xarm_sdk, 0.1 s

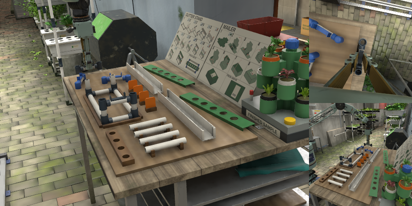R 765 645 61, 0 0 -100, -4 100 0, 20. Base. Camera 476 -1287 628, 29 87 -39, 93 -35 -7
arm.set_servo_cartesian([764.9, 645.5, 61.2, 180.0, 0.2, -177.8])
arm.set_gripper_position(96)
base.move(0.0, 0.0, 0.0)

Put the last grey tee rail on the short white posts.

arm.set_servo_cartesian([763.5, 606.5, 89.9, 180.0, -0.1, -177.9])
arm.set_gripper_position(0)
